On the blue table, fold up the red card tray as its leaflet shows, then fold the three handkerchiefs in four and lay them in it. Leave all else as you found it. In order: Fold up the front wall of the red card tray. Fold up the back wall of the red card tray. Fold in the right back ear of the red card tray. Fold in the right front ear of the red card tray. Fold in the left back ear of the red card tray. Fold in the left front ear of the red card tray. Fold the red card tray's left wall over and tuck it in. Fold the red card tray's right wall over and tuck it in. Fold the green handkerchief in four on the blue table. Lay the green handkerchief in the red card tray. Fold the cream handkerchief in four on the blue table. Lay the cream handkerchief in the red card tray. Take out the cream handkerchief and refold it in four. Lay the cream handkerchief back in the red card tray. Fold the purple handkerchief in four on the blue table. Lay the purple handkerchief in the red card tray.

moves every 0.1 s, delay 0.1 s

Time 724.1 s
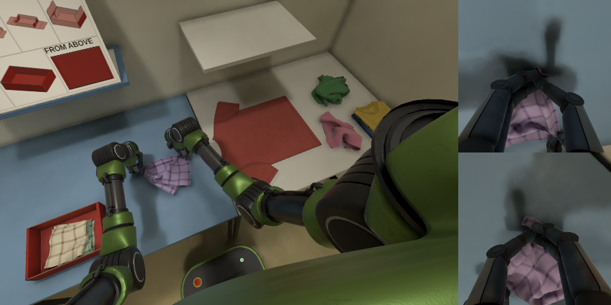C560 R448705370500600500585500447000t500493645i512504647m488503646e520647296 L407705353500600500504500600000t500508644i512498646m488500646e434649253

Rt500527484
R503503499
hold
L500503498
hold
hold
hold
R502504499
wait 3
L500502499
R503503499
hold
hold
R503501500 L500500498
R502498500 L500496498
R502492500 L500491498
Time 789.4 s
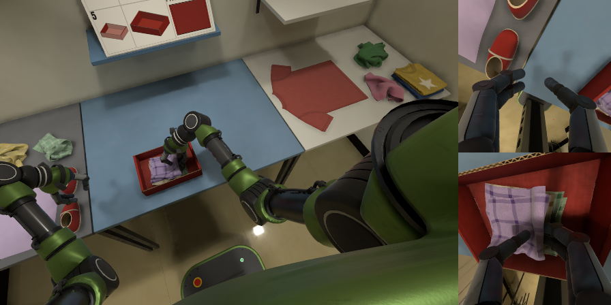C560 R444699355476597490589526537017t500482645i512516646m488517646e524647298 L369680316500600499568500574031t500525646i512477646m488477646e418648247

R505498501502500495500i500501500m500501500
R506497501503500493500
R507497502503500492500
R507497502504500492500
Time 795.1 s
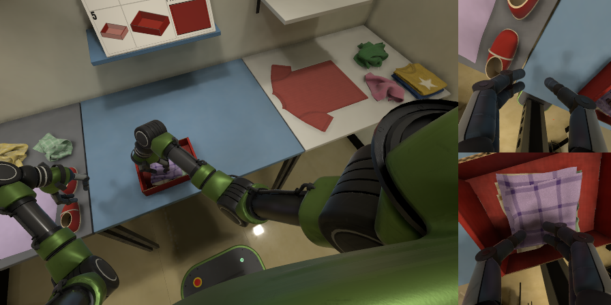C560 R430696345513599504596486525025t500478646i512520647m488521647e509642296 L369680316500600499568500574031t500525646i512477646m488477646e419648247

R505501490
R505501490
R505500490
R505500490
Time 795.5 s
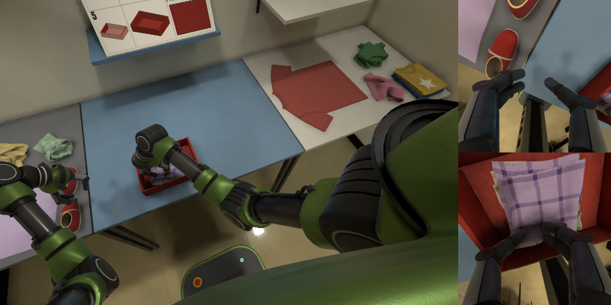C560 R431697342513599504596486525025t500478646i512520647m488521647e511644293 L369680316500600499568500574031t500525646i512477646m488477646e419648247

R505500491
R504500493
R503499495
hold
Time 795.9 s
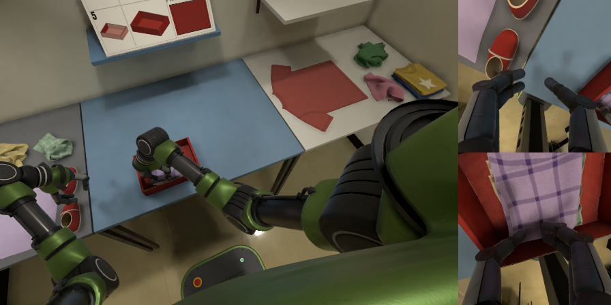C560 R433697339513599504596486525025t500478646i512520647m488521647e513645291 L369680316500600499568500574031t500525646i512477646m488477646e419648247

hold
hold
R501496499
R501491500
R501483500
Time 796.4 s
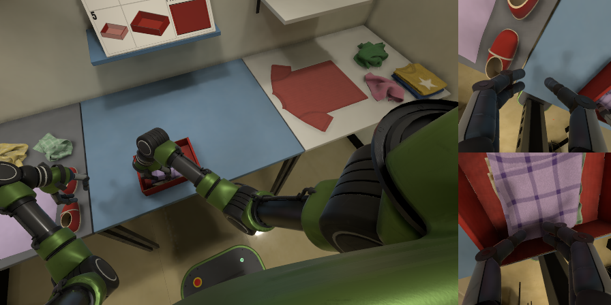C560 R433696339513599504596486525025t500478646i512520647m488521647e513646291 L369680316500600499568500574031t500525646i512477646m488477646e419648247

R502478500
R504474501
R508472504
R515474507499499501500
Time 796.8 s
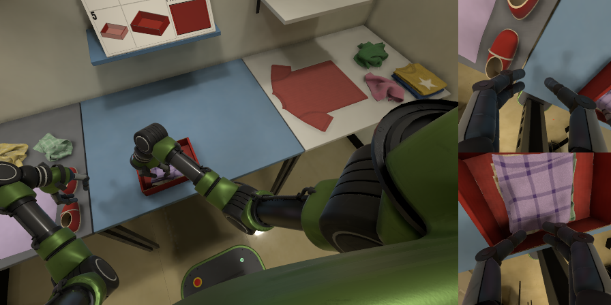C560 R433689339513599504596486525025t500478646i512520647m488521647e512645292 L369680316500600499568500574031t500525646i512477646m488477646e419648247

R522479510499499502500
R528483512499498503500
R530484513
R530484514499498502500
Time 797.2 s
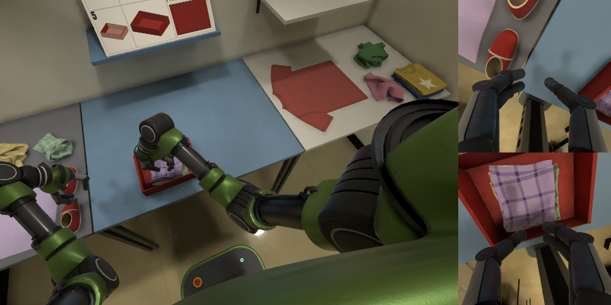C560 R439682342511599503596489526025t500478646i512520647m488521647e515646292 L369680316500600499568500574031t500525646i512477646m488477646e419648247

R530484514499498502500
R530485514499498502500
R529485513499498502500
R527485512499498502500
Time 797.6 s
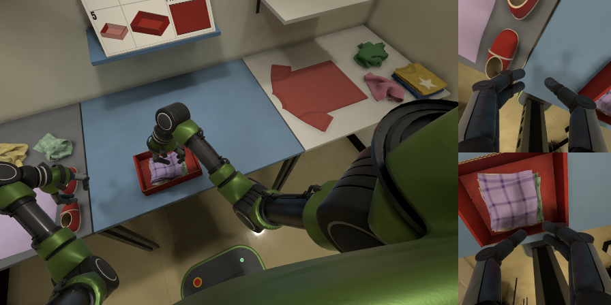C560 R449677347508600502596492528025t500478646i512520647m488521647e520647293 L369680316500600499568500574031t500525646i512477646m488477646e419648247

R524487511500498502500
R519490509
R514493506500499501500
R508496503
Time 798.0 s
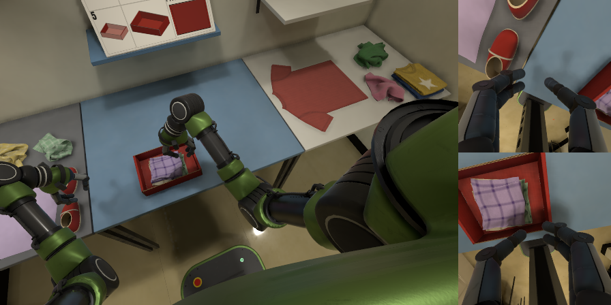C560 R458672352505600502595495531025t500478646i512520647m488521647e523648295 L369680316500600499568500574031t500525646i512477646m488477646e418648247

hold
R502499500
hold
hold
R504499500t500492500i500508500m500508500 L501498499t500508500i500491500m500491500
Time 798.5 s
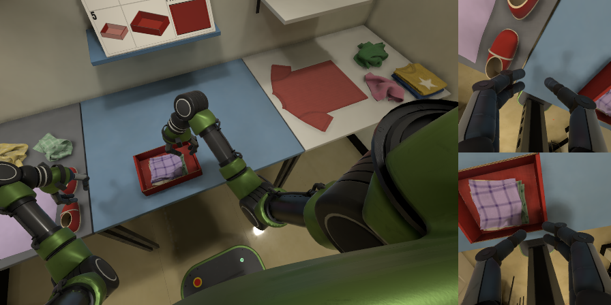C560 R459671352505600502595495531025t500478646i512520647m488521647e524648295 L369680316500600499568500574031t500525646i512477646m488477646e418648247

R507498501500501501500t500484500i500517500m500516500 L502497498501499500500t500517500i500483500m500482500
R512497502499502501500t500477500i500524500m500524500 L503495498502498499500t500524500i500476500m500476500
R516495503499504502500t500474500i500527500m500527500 L504494497502497499500t500527500i500473500m500473500
R521494504500505502500t500473500i500528500m500528500 L505493497502497498500t500526500i500472500m500475500
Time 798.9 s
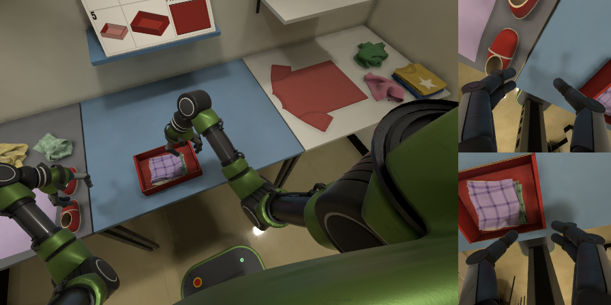C560 R462671353504600501596496529070t500456646i512543647m488543647e525649294 L370679316501600501566499575077t500548646i512454647m488454647e419648246

R524494505500505503500t500473499i500528499m500528499 L506492497502496498500t500527499i500477500m500476500
R525494505500505503500t500478499i500522499m500522499 L506491497503496498500i500486500m500485500
R525494505499505503500t500486499 L505491496503496498500i500489499m500489500
R525493505499506502500 L505491496503496498500t500503500m500494500
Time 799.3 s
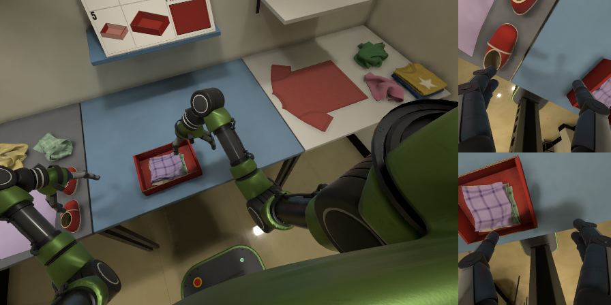C560 R469669355500600501597499524125t500428646i512571647m488571647e529650293 L371677315503600503563495578125t500574645i512431647m488431647e420649245

R525493505499506502500 L505491496503496498500
R525493506500506502500 L505491496503496498500
R525494506500505503500 L505491496503496498500
R525494505500505503500 L506491496503496498500
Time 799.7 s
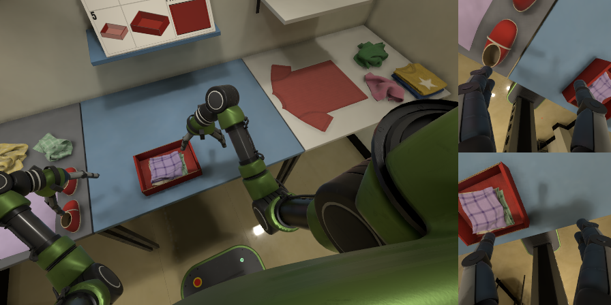C560 R479666357497600500599503516126t500425645i512574646m488574646e533651292 L373674314505600508558490581126t500575646i512426646m488426647e421650242

R525494505499505503500 L506491497503496498500
R525493505499506502500 L506492496503496498500
R525493506499506502500 L505492496503496498500
R523494505500505502500 L505492496503496498500
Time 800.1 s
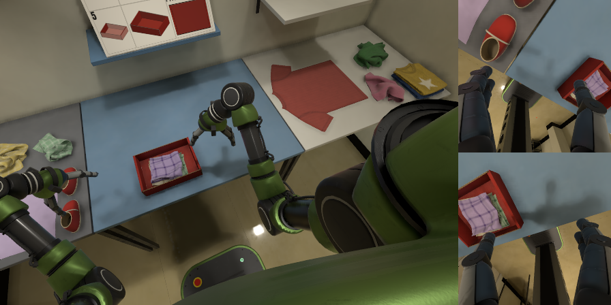C560 R487664360494600499599506509126t500425645i512574646m488574646e536651291 L375671313507599512554486583126t500575646i512426646m488426647e423650240

R520495504500504502500 L504492497503496499500
R516496503500503502500 L503494497502497499500
R512497502500503501500 L503496498
R507498501
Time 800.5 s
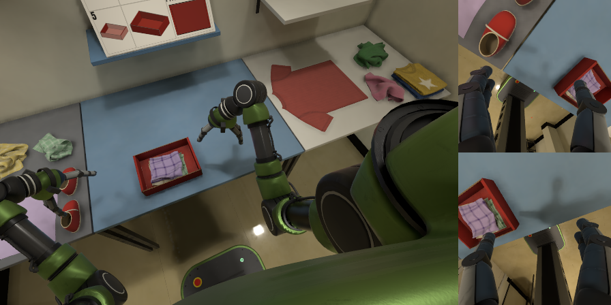C560 R493663361491600500599509505126t500425645i512574646m488574646e538652291 L376669312508599515551483585126t500575646i512426646m488426647e424651239

hold
hold
hold
B499500500
B491500500
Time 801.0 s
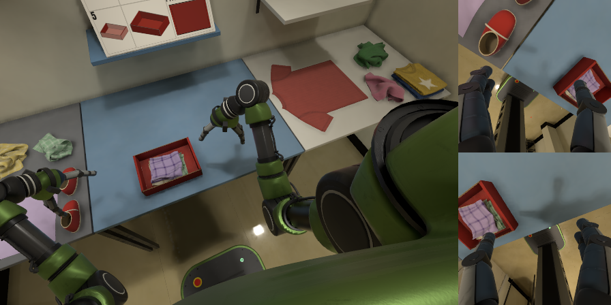C560 R494663361491600500600509504126t500425645i512574646m488574646e538652290 L376669312508599515551483585126t500575646i512426646m488426647e424651239

B478500500
B463500500
B452500500
B445500500
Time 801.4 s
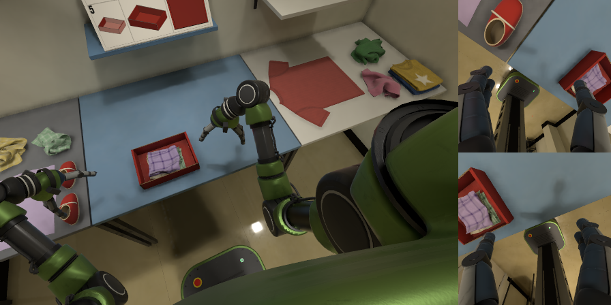C560 R494663360492600499600509504126t500425645i512574646m488574646e539652290 L377669310509599514551483585126t500575646i512426646m488426647e424651239

B446500499
B452500499
B463500500
B477500500
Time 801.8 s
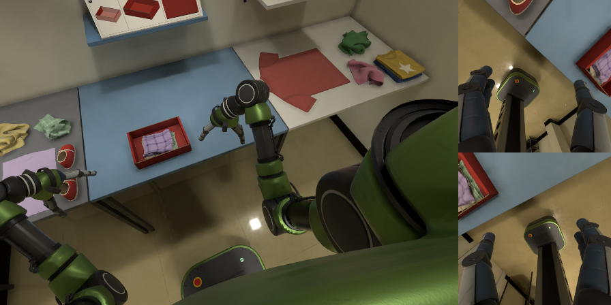C559 R493662362491600500600509504126t500425645i512574646m488574646e536652295 L375668313508599515551483585126t500575646i512426646m488426647e422651243

hold
hold
B500500500
hold
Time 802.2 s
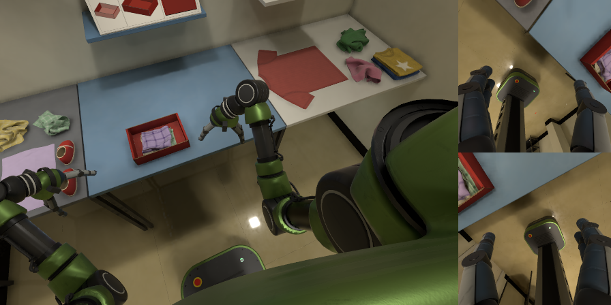C560 R494663361491600500600509504126t500425645i512574646m488574646e539652290 L376669312508599514551483585126t500575646i512426646m488426647e424651238

hold
hold
hold
hold
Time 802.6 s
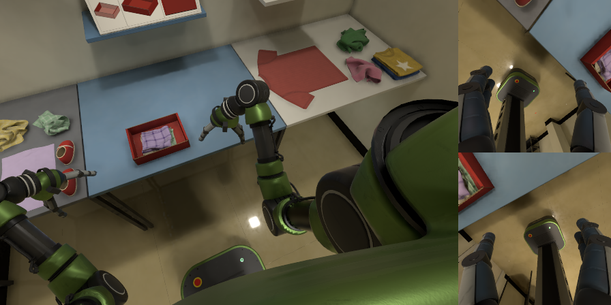C559 R494663361491600500600509504126t500425645i512574646m488574646e538652291 L376669312508599515551483585126t500575646i512426646m488426647e424651240

hold
hold
hold
hold
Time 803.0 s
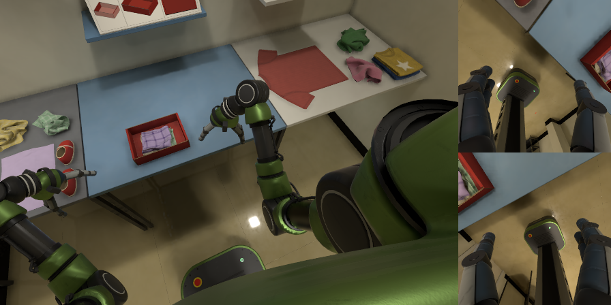C560 R494663361491600500600509504126t500425645i512574646m488574646e538652290 L376669312508599515551483585126t500575646i512426646m488426647e424651239

hold
hold
hold
hold
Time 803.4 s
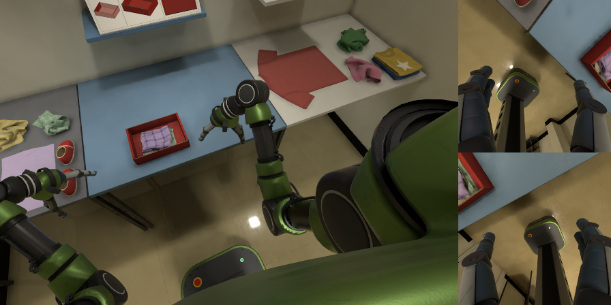C560 R494663361491600500600509504126t500425645i512574646m488574646e538652291 L376669312508599515551483585126t500575646i512426646m488426647e424651239

done
